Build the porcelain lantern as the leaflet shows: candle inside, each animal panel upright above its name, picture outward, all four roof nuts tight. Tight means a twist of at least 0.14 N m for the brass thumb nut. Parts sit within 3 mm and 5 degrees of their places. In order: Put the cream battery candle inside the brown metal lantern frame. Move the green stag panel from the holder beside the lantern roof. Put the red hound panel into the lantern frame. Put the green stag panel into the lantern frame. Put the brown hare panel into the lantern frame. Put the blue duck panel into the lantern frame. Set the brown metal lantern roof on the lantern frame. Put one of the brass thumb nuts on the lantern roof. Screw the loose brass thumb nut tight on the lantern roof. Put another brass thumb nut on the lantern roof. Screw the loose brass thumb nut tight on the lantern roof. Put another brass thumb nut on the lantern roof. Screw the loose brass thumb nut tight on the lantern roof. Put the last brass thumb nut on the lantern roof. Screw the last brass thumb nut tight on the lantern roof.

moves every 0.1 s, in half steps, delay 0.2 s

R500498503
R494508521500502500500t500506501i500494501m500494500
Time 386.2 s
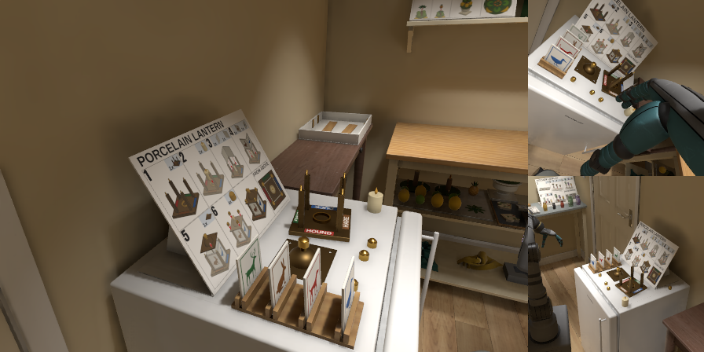C524 R607534347500600500425500566081t513490603i518589604m503590605e675497394

R485524546500506500500t500511501i500489501m500488500
R476542579500510500500t500512501i500488501m500488500
R469554602500514500500t500509500m500493500
R464560615500516500500t500512501i500493501m500497500
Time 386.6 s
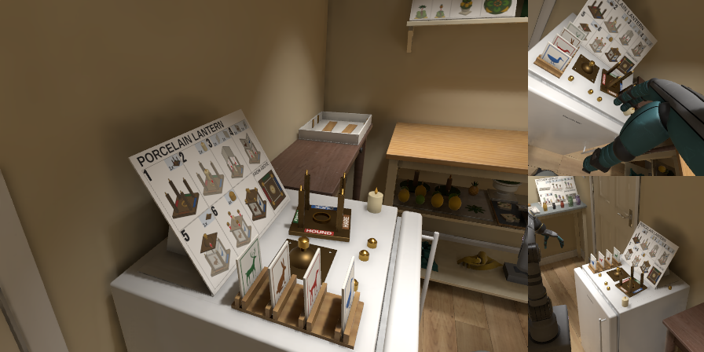C524 R605537352500600500426500568067t513500605i518578606m503579605e676497397

R463562620500516500500t500501500i500499500m500498500
R463564620500516500500t500501500i500499499m500496500
R463564620499516502500i500500499
R464566618499516502500t500507500i500497500m500497500
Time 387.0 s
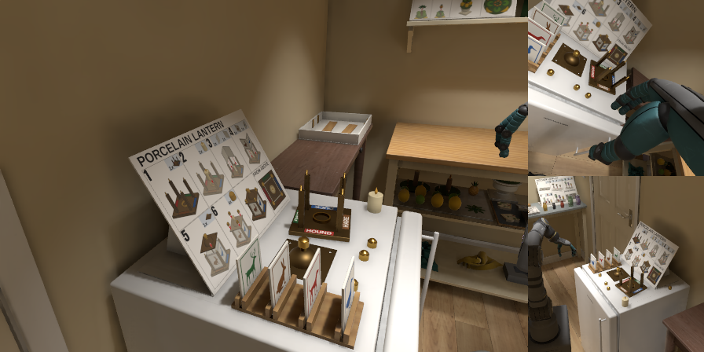C524 R600546369500600500432500573056t513506605i518574606m503576605e678496402

R463564620500518500500t501525496i500485499m500492499
R463564620500518500500t500505500i500495500m500497500
R461564618500516500500t500491500i500504500m500502500
R463564617499516502500
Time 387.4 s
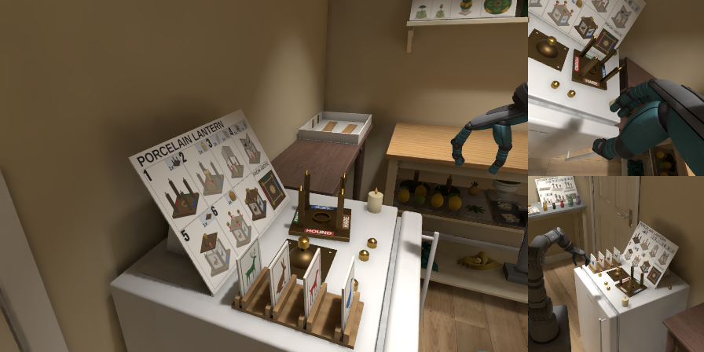C524 R592559391500600500441500581033t513521604i518564605m503569605e679496406

R463564617499516502500t500491500
R464564618502516501500
R463564620502516501500
R463566620502516501500
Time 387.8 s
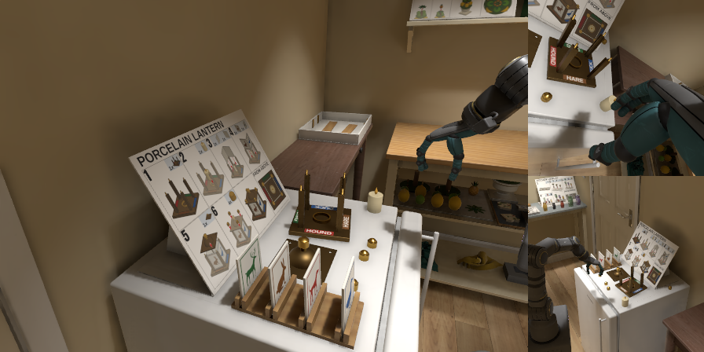C524 R586570410500600499449501586053t513506605i518572606m503573605e674496404

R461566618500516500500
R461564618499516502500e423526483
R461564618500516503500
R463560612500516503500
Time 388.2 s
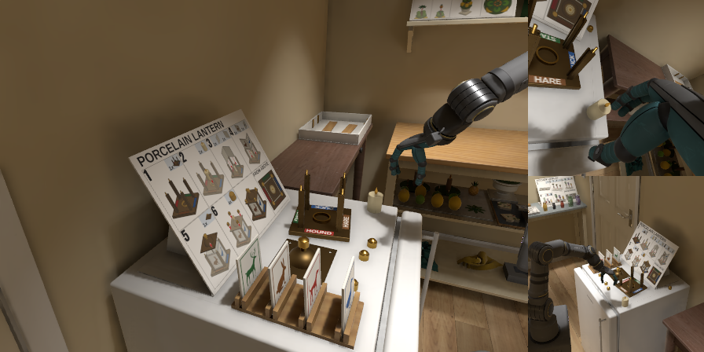C524 R579581430501600500457501590054t513506605i518572605m503573605e663499402

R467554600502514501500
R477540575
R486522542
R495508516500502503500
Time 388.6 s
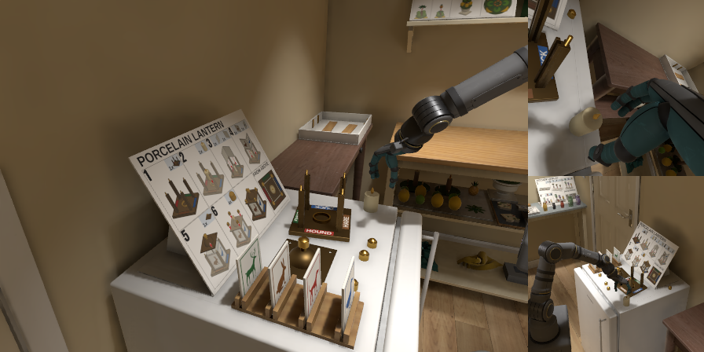C524 R573591447501600500465501594054t513506605i518572605m503573605e650505401

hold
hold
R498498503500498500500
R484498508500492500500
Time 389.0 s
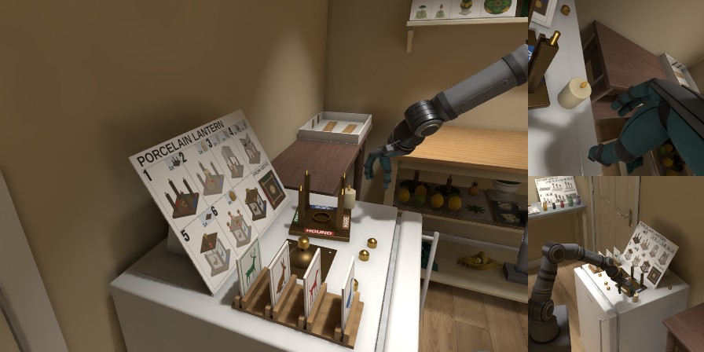C524 R573592449500600500465500594054t513506605i518572605m503573605e648506402

R468498513500484500500
R443500523500474500500
R427500528500466500500
R427500531500466500500
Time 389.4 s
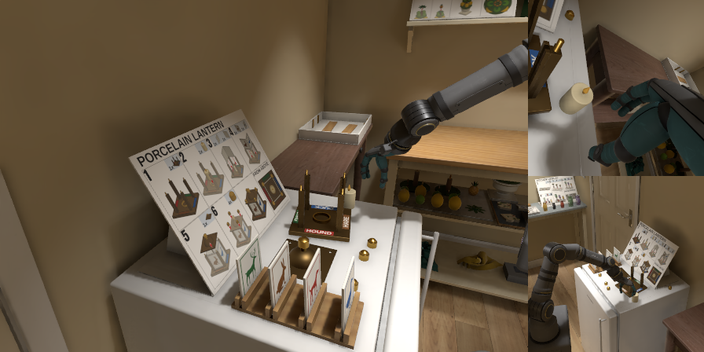C524 R570592450500600500461500592054t513506605i518572605m503573605e647507402

R441498526500472500500
R462498517499482502500
hold
hold
